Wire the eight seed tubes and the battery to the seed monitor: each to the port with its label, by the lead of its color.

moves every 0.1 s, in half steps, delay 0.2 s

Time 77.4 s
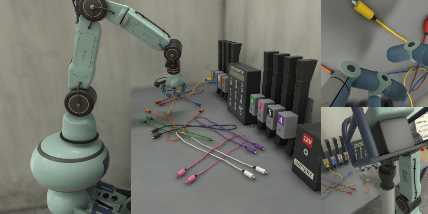C519 R512592539502594534510466594036t500528602i521513632m479512632e437488509

R586510489500552498500
R574516491500546498500
R554524495500532496500
R536526497500518498500
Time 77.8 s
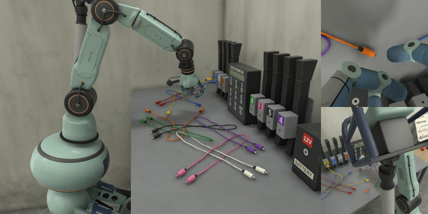C519 R531594536515594531544466583036t500528602i521513632m479512632e447492510

R518518498500508498500
hold
hold
hold
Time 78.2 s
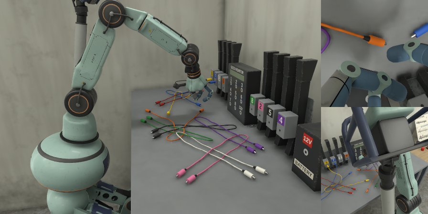C519 R537598536519594529551465579036t500528602i521513632m479512632e451494510

R500522498500498500500
R502542498500494500500
R502548498500492500500
R500546498500494500500
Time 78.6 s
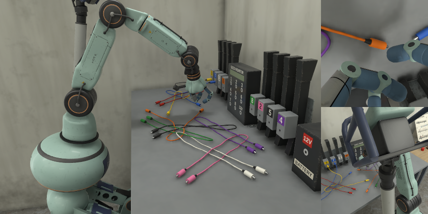C519 R537602536518594529549465580036t500528602i521513632m479512632e453495510

R498538498
R498526498
R500512498
R500504500
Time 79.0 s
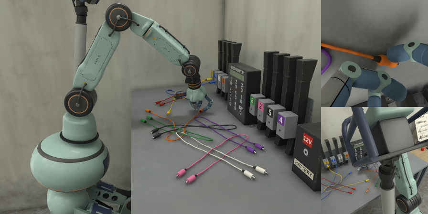C519 R537610535517594530547465581036t500528602i521513632m479512632e458498510

hold
hold
Ri489494503m511494503
Ri488493503m512493503
Ri486492499m514492499
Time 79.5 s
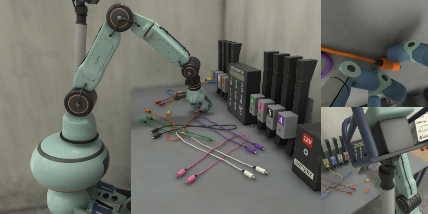C519 R537611535518594530547465581036t500528602i521512632m479512633e458498510

Ri484490493m517491493
Ri483490491m517490490
Ri482491489m518492488
Ri483495489m519495487
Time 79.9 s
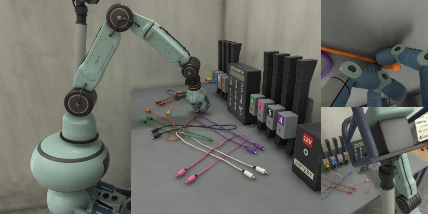C519 R537611535518594530547465581015t500528602i509503634m492502634e458498510

Ri484497490
hold
Rm518498488
hold
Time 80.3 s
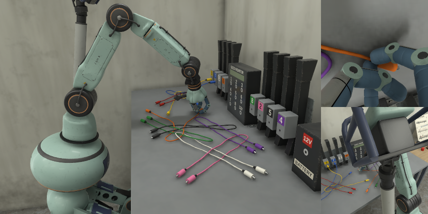C519 R537610535518594530547465581014t500528602i508499634m492498634e458498510

hold
R500472502
R502444506498502502500
R504442512498516502500
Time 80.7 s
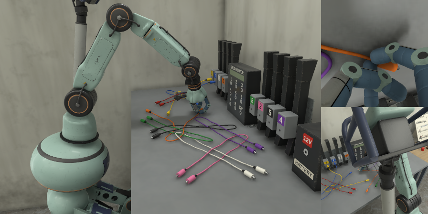C519 R537610535517594530547465581014t500528602i508499634m492498634e457497510

R504454516496530502500
R508458520496538502500
R508460526496538504500
R510466528496538504500
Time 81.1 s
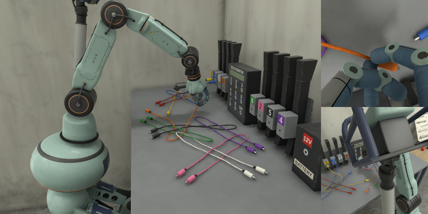C519 R537598538520595525559468574014t500528602i508498634m492498634e451494512

R512468530496538504500
R511470534498538504500
R511472536498538504500
R513474536498538506500
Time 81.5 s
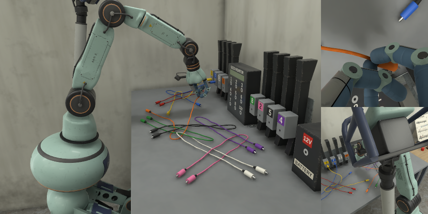C519 R540591544523596516579472555014t500528602i508498634m492498634e450494514

R515478536498538506500
R521484534498538504500
R527494532500538504500
R538510525500530504500
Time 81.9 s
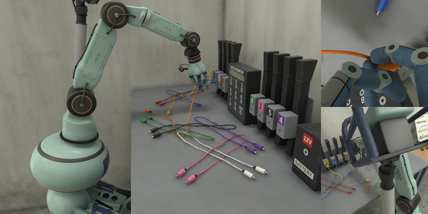C519 R543586552522597507592477531014t500528602i508498634m492498634e453496518

R544522517500518502500
R544522511500510500500
R538514507
R522506502
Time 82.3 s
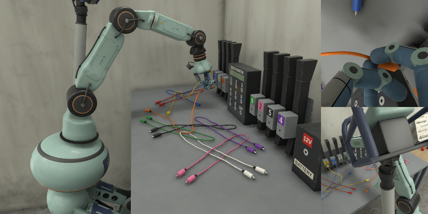C519 R551588557521598503597479513014t500528602i508498634m492498634e462503523

R508502500
hold
hold
R506496498502496498500
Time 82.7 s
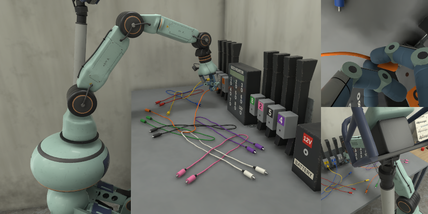C519 R555589557521598502597479512014t500528602i508498634m492498634e465505524

R512490496502494498500
R514492496
R512498498
R512500500
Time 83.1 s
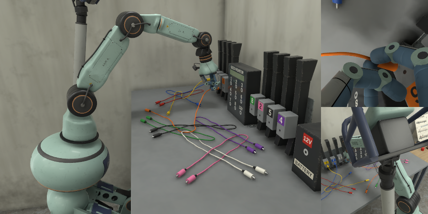C519 R557588557522598504596478514014t500528602i508498634m492498634e465505523

R512500502
R510500502
R510500500
hold
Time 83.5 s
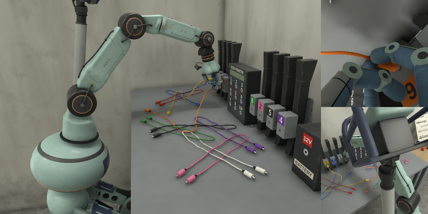C519 R559588557522598504596478514014t500528602i508498634m492498634e467507524

hold
hold
R506500502502500484500
R512500502503500468500
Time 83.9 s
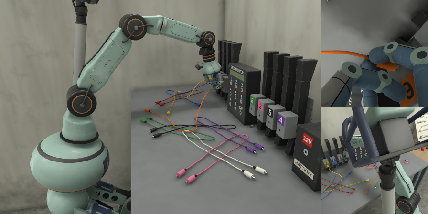C519 R560588557522598504596478515015t500528602i509497634m492496634e468507524

R512496502505500460500
R516496502505500460500
R520496504505500464500
R522496506505498468500
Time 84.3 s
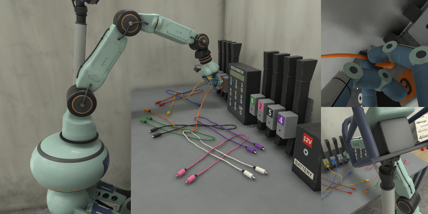C519 R562588557543590506589457513017t500528602i509494633m492493633e460501522

R524498504502498480500
R526496504
R524496504
hold
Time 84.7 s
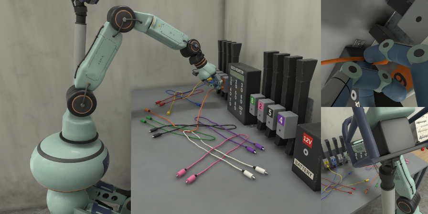C519 R564587557557582508580442513022t500528602i509489630m492488630e458499521

hold
R516498504
R508498504
R496500502
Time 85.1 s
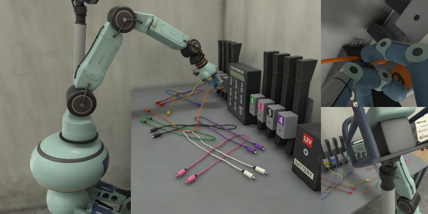C519 R565587557558581508580442513023t500528602i509487630m492487629e458499521

R484500500
R478500500
R484500500
R490498500
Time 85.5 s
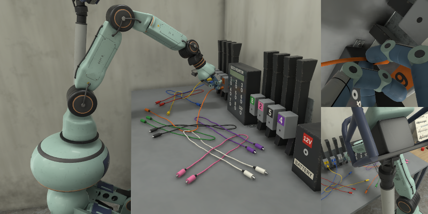C519 R562588557558581508580441513015t500528602i508496634m492495634e455497520

hold
hold
Rt500489514i497505497m501503497
Rt500463528i508512496m489511496
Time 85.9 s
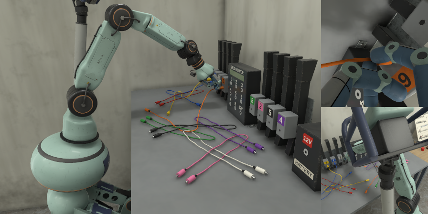C519 R561588557558581508580441513014t500528602i509499635m492498635e455497520

Rt500453527i516515495m483516496
R500494500t500464515i516515495m484516496
R500486500t500475505i508506500m493508500
R498474500t500484503i501500502m500501502
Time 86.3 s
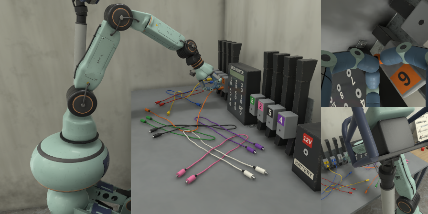C519 R561587557558581508580441513026t500486630i521512630m479511631e454497520

R494466500t500488502i498497503m503498502
R494462500t500499500
R494468500t500505499
R496480500
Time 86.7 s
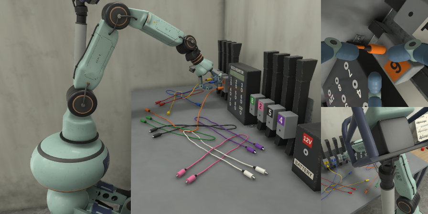C519 R560580557558581508580441513038t500470633i522512633m479513632e451495519

R498490500i499500500
Rt500501500
hold
hold
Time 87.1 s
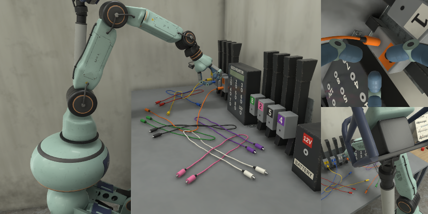C519 R559577557558581508580441513033t500476632i521512633m479512632e450494518

Rt500504504
Rt500519506
Rt500525498
Rt500531484
Rt500531474
Rt500527471
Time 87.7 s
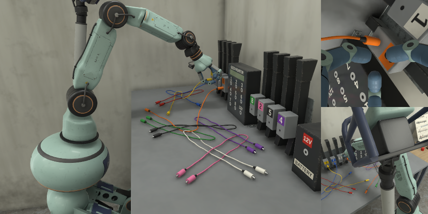C519 R559577557558581508580441513019t500497635i521512633m479512632e450494518

hold
hold
Rt500502497
hold
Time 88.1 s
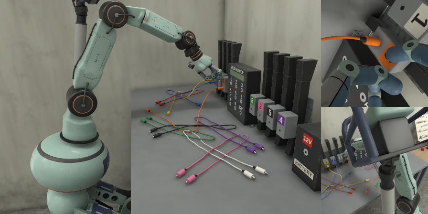C519 R559577557558581508580441513035t500527604i521512633m479512632e450494518

hold
R470498500
R444496499500504500500
R448494501500518504500
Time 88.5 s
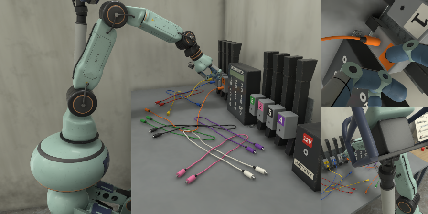C519 R557577557558581508580441513035t500528602i521512633m479512632e448493518

R466498507500534508500
R474502514502546510500
R474502518502552512500
R472502522502556512500
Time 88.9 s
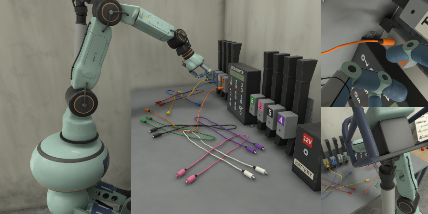C519 R548577558555584496583445494035t500529602i521512633m479512632e445492519

R474506524504558512500
R476508526506558512500
R478512528508558512500
R480518524508558510500
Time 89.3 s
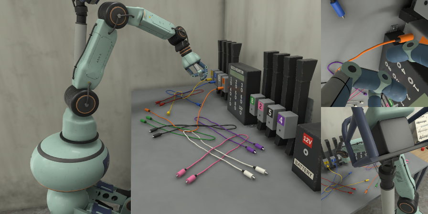C519 R541578562541589477578454457035t500528602i521512633m479512632e450496526

R484524520510556508500
R488528514510552506500
R492528510508544506500
R496530506506532504500
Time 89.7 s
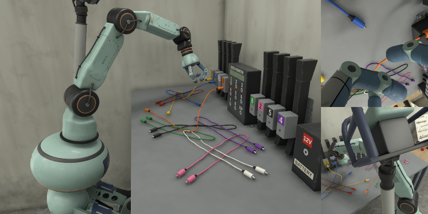C519 R537583566523592470556462426035t500529602i521512633m479512632e457502533

R498530504504520502500
R498518502502510502500
hold
hold
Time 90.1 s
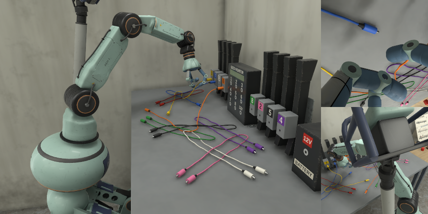C519 R536588567515594469543466416035t500528602i521512633m479512632e461506535

R500524500
R500550502500498500500
R500564502500496500500
R500568502
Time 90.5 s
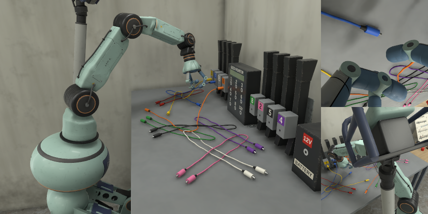C519 R536594567515594469543466416035t500528602i521512633m479512632e462507536

R500562502502498498500
R500552504502498498500
R498538502
R498530502
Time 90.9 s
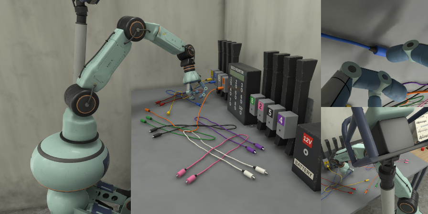C519 R536608568516594470544466417035t500528602i521512633m479512632e465510538

R500516500
hold
hold
hold
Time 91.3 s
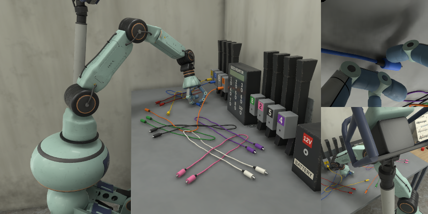C519 R536611568516594470544466417035t500528602i521512633m479512632e466511539

Ri488493503m512493503
Ri487492500m513492501
Ri485491498m514492499
Ri483490492m516490493
Ri484491491m516491491
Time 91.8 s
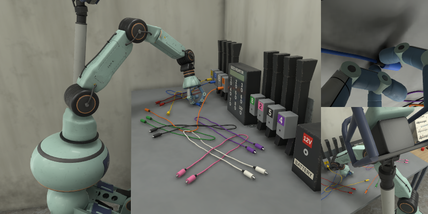C519 R536611568516594470544466417018t500529602i509505634m490506634e466511539

Ri483493490m517493490
Ri484497490m516496491
Rm516498491
Ri484499490
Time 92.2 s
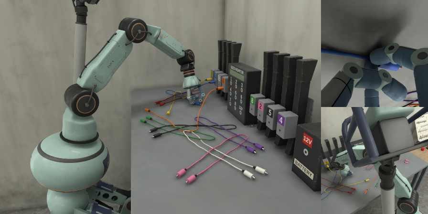C519 R536611568516594470544466417014t500528602i507499634m492499635e466511539

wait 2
R500474500
R500446500500498500500
R498432496502484502500
R500426492502468502500
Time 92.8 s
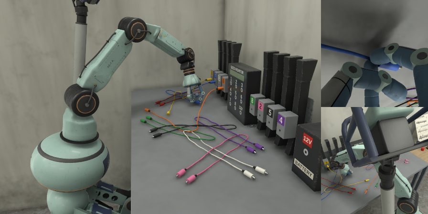C519 R536605568517594470545466417014t500528602i508499635m492499635e464509537

R504418482502456504500
R506416470504448504500
R513432442504446506500
R519456418504444506500
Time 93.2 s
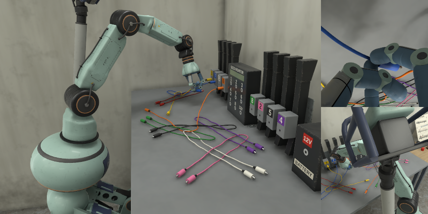C519 R537588565523595479569469434014t500528602i508499635m492499635e456500529

R524486406502442506500
R524510404502442506500
R523538412500442508500
R523560428500444508500
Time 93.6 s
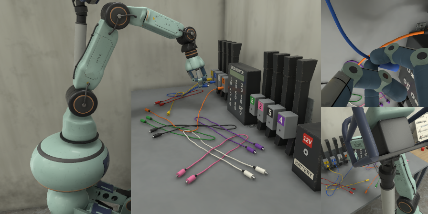C519 R542583546525597492591474468014t500528602i508499635m492499635e451495518

R527564446500450506500
R533558461500456504500
R542548477498470504500
R548538489498484502500
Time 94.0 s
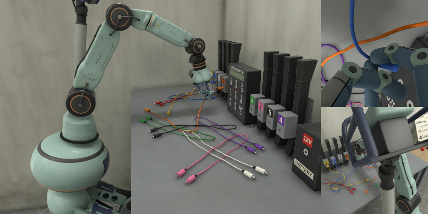C519 R548596534522598502598478504014t500528602i508499635m492499635e458498515

R544524497
R534512499
R520504500
R506502502500498498500
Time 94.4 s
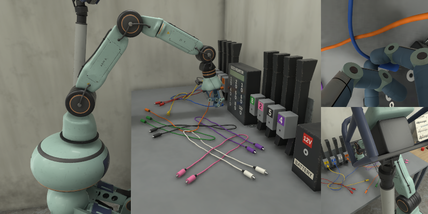C519 R557602532520598502597480512014t500528602i508499635m492499635e467505515

hold
hold
hold
hold
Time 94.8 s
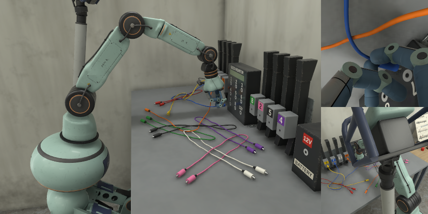C519 R558602532521598503597479512014t500528602i508499635m492499635e467505516

R506494496500502502500
R512490492500504504500
R514492494
R514498500
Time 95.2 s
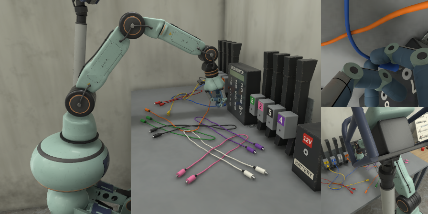C519 R559601532520598502597480511014t500528602i508499635m492499635e468506515

R512500502
R512500502
R512500500
R510500500
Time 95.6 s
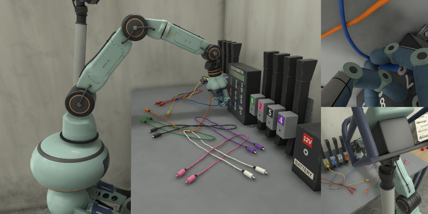C519 R562601532519598502598481511014t500528602i508498635m492499635e470508516

hold
R506500500
hold
hold
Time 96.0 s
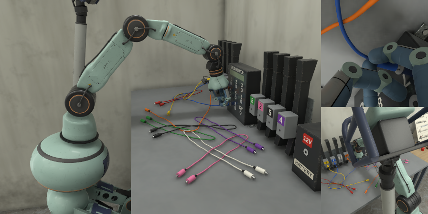C519 R563601532519598502598481511014t500528602i508496634m492497634e471509516

R506500502502500484500
R508500502505500468500
R510496502505500462500
R514498502503500460500
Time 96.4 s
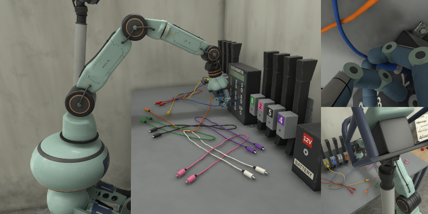C519 R563601532530595504595470510015t500528602i508495634m492496634e468505515

R516498502505500460500
R518496502505498462500
R522496502502498476500
R524496504502500488500i484507493
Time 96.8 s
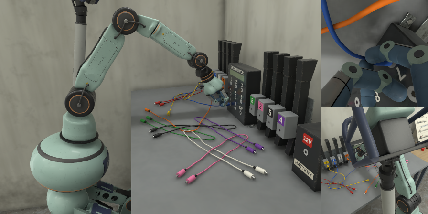C519 R565601532554584506583445509019t500528602i508491632m492492632e461500514

R528496506i484507493
R528496504
R522498504
hold
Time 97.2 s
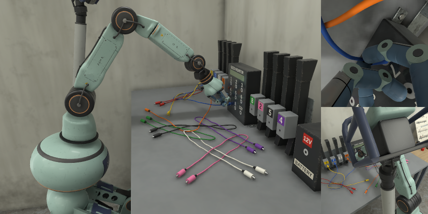C519 R568600532558581507581442508022t500528602i508489630m492489630e462501514

R520498504
R518498502
R508500502
R496500502
R486502500
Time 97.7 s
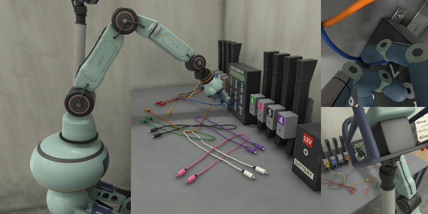C519 R567600532558581507581441508022t500528602i508489630m492489630e461501514

R480502500
R484502500
R492500500
hold
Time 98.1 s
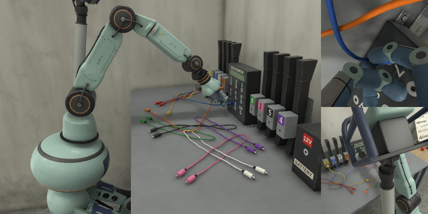C519 R564601532559581507580441508014t500528602i508498635m492498635e459499514

hold
Rt500486516i500504497m500504497
Rt500459529i512511496m489511496
Rt500451527i517515495m484514495
R500496500t500463514i515515497m486514496
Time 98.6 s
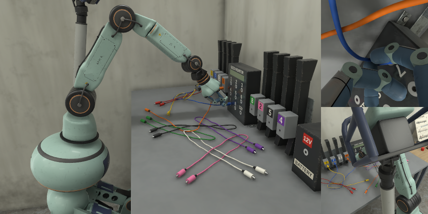C519 R564601532558581507580441508011t500521612i509500634m490501634e459499514

R498488500t500476505i506506501m494506501
R496476500t500483503i500500502m500501502
R494464500t500488502m502498502
R494460500t500496501i498498501
